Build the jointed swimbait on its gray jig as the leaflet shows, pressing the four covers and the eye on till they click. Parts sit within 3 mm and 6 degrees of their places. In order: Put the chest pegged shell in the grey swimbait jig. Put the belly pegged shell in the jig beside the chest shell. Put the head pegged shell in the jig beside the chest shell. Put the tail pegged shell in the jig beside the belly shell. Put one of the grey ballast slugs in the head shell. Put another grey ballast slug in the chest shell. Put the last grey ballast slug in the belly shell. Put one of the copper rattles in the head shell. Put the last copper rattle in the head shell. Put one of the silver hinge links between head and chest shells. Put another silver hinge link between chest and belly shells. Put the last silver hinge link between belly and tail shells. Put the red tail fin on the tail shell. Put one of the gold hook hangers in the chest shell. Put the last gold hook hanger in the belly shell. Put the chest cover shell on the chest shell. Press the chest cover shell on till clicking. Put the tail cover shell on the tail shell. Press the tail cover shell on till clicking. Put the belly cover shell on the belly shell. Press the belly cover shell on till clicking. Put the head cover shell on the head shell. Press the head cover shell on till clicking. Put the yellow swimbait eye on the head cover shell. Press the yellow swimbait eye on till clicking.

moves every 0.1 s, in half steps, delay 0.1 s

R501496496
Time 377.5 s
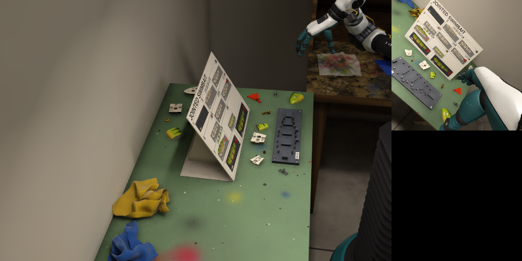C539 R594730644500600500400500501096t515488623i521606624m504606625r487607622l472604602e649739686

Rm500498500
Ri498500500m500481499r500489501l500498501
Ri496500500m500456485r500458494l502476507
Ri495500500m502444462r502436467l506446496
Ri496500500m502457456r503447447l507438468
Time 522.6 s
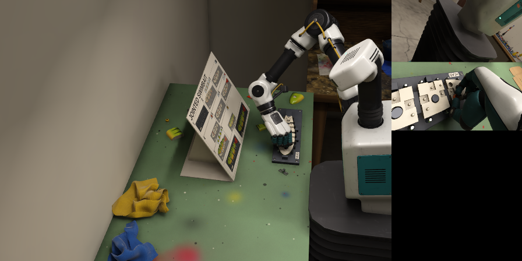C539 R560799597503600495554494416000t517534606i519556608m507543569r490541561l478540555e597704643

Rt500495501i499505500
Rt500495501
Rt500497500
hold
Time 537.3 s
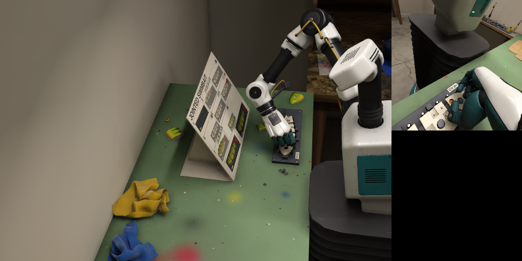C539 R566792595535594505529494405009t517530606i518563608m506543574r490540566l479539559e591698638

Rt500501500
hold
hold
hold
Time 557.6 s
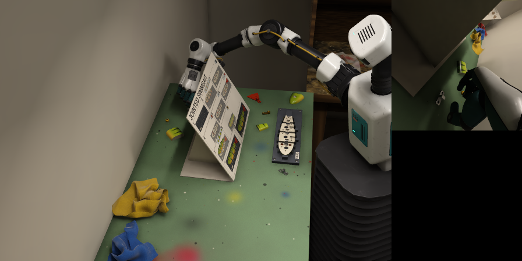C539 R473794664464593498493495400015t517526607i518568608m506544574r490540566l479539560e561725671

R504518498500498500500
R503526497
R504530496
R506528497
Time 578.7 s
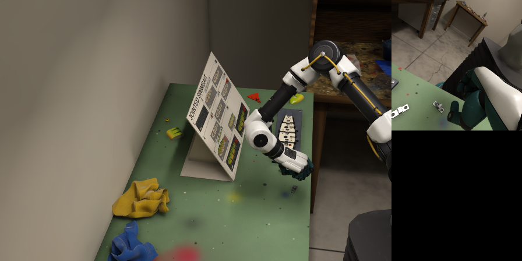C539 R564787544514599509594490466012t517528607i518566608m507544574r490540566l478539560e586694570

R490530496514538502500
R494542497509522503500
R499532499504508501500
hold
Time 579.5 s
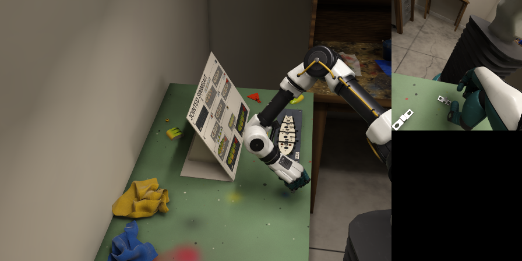C539 R563795544515598514585494448012t517528607i518566608m507544574r490540566l478539560e583697570

R509516508
R509524511
R509528511
R509528505
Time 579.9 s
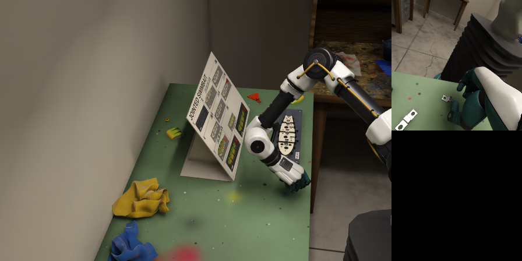C539 R564800546515598514585494447012t517528607i518566608m507544574r490540566l478539560e583700571

R506526503
R503518500
R501512499
R501506499
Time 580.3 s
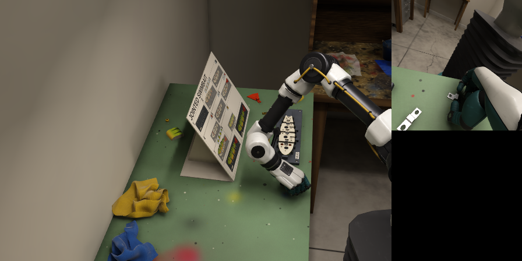C539 R564805547515598514585494448012t517528607i518566608m507544574r490540566l478539560e580702570

hold
hold
Rt500503500i500496500
R503496497t500505500i500495500
Ri500495500
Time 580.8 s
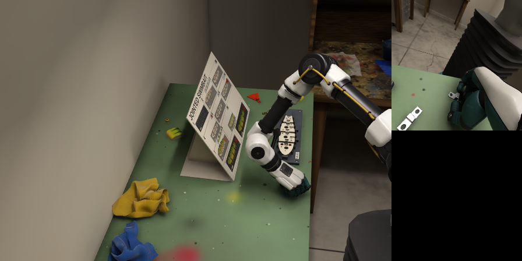C539 R564806547515598514585494448010t517529607i518565608m507544574r490540566l478539560e580702570

Ri500495500
Ri501495500
Rt500501500i501495500
Rt500502500i501494500
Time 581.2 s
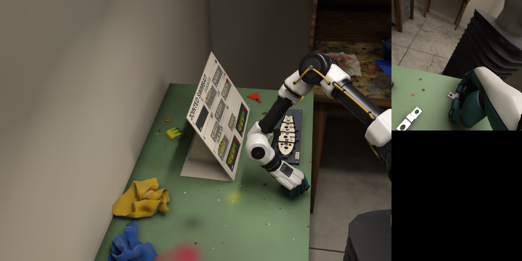C539 R565805547515598514585494448003t517533607i518559608m507544574r490540566l478539560e580702570

Rt500500499i500499499
Rt500502498i500498498m500500498r500501498l501501498
Rt501502498m500500497r500500497
R501496499t501504498i501496498l501500497
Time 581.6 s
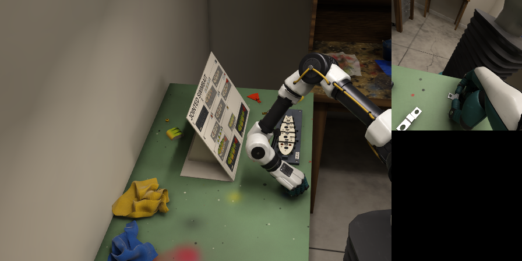C539 R565805547515598514585494448003t517533606i518557608m507544573r490540565l479539559e580702570

R501492499m500500497r500500497l500500498
R501486499m500500497r500500497l500500498
R503474497m500500497l500500498
R503462497m500500497r500501498l500501498
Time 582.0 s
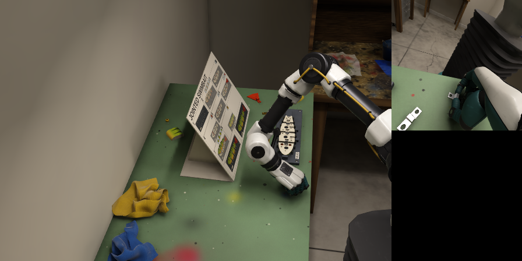C539 R564804547515598514585494448002t518534606i519557608m507544569r490540561l479540556e582701571

R501454499
R501454499
R503468497t500502499r499501499l500500499
hold
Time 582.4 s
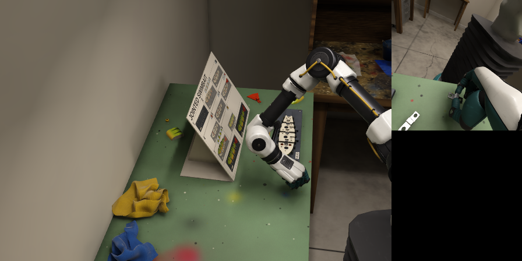C539 R564795547515598514585494448002t518534606i519557608m507544567r490541560l479541554e587700573

R501496499
hold
R503494500
R503478503
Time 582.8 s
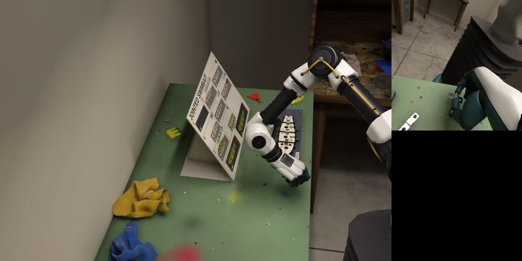C539 R564795547515598514585494448002t518534606i519557608m507544567r490542559l478540554e587700573

R500456508500498500500
R495454540501490499500
R491468577503482497500
R490482601501478496500
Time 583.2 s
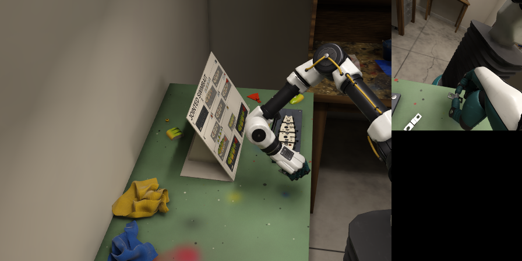C539 R564788553515598515587494452002t518534606i519557608m507544567r490542559l478540554e593700576

R493490609501476496500
R497496610504478496500
R501498612506478497500
R507498612504480498500
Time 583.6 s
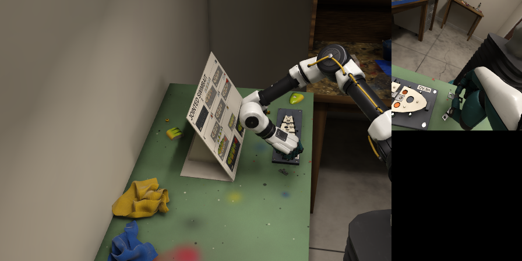C539 R562787576515597518594492466002t518534606i519557608m507544567r490542559l478540554e595703578

R508496610503484500500
R513494611501488501500
R518492608502490504500
R525506598499492504500
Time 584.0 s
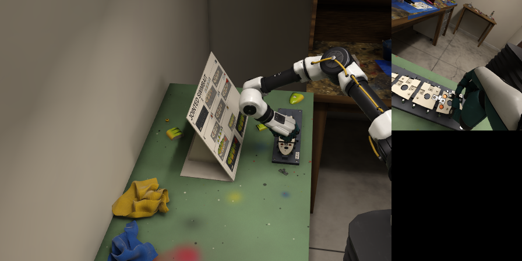C539 R563786599512597520597493476002t518534606i519557608m507544567r490542559l478540554e600708581

R529524586496496504500
R524534556497498503500
R516534526
R507522507
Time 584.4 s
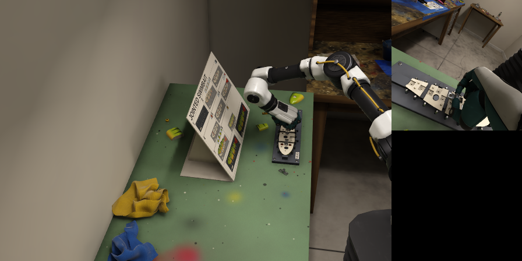C539 R568792615509598517597495478002t518534606i519557608m507544567r490542559l478540554e601713582

hold
hold
hold
hold
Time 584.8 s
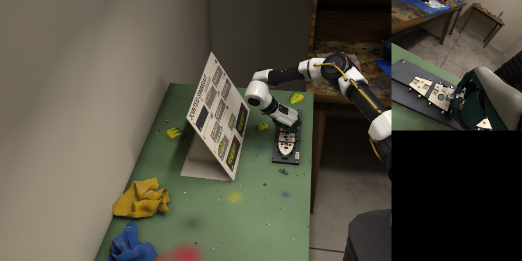C539 R568794616509598518597495478002t518534606i519557608m507544567r490542559l478540554e600713582

hold
hold
R506496494
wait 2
R504494498
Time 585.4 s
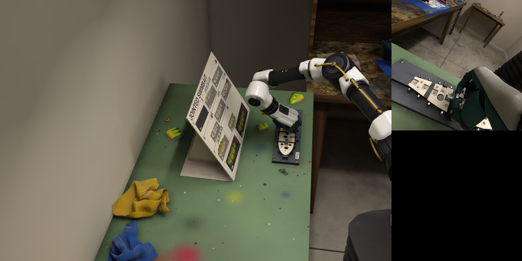C539 R568794615509598518598495478002t518534606i519557608m507544567r490542559l478540554e601713582

hold
R504496498
R504502498
R503506500499500501500
R503508500
R504508498
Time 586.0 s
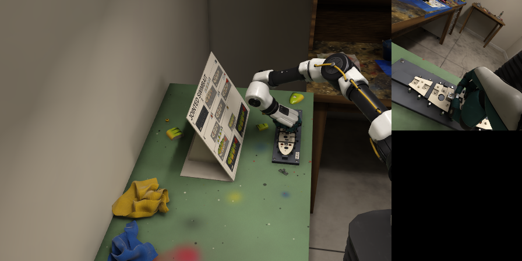C539 R568796616509598517598495478002t518534606i519557608m507544567r490542559l478540554e600713581

R504506498
R503504497
R503502497
R504500496
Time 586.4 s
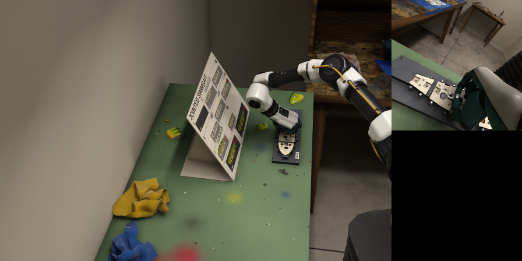C539 R569798616509598517598495478002t518534606i519557608m507544567r490542559l478540554e598713581

R504500496
R503500494
hold
R503498494
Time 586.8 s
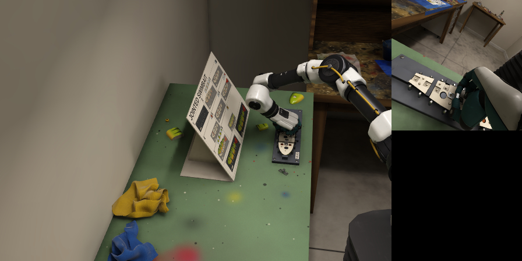C539 R569799615509598517598495478002t518534606i519557608m507544567r490542559l478540554e598713581

R503498494
hold
R503498497
hold
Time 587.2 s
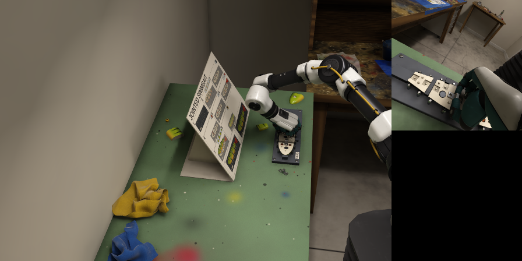C539 R568799615509598517598495478002t518534606i519557608m507544567r490542559l478540554e598713581

hold
Rt500501500i500497499
Ri500499500
Rt500499500i500501500
Rt500497500i500503500
Rt500495500i500505500
hold
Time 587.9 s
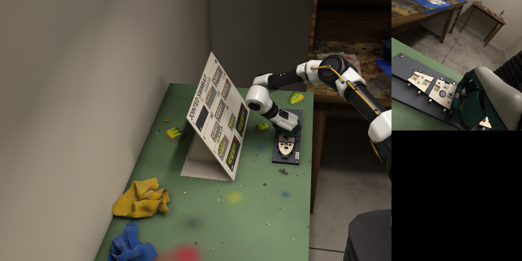C539 R568800615509598517598495478005t518532606i519559608m507544567r490542559l478540554e598713581

Rt500496500
hold
R503494497t500499500
R503488497
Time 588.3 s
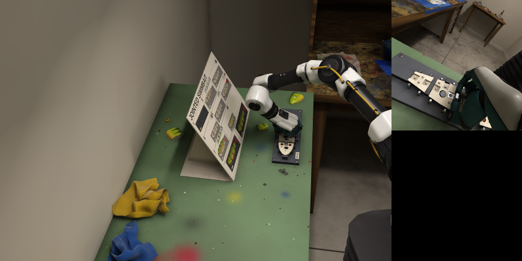C539 R568800615509598517598495478011t518528606i519562608m507544567r490542559l478540554e598713581

R503480497t500502500i499502500m500500502r500500502l500500501
R503468494m500500504r500498503l500500502
R503460491m499500506r500498503l500500503
R501454484r500498503
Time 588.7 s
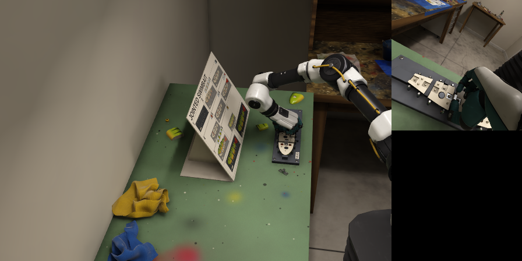C539 R568795615508598517598495479010t518529606i518564608m507544570r490540561l478540555e601713582

R501454479m500500503r500500502
R501470482m500500502r500500502l500500502
Rr500500502
Rr500500502
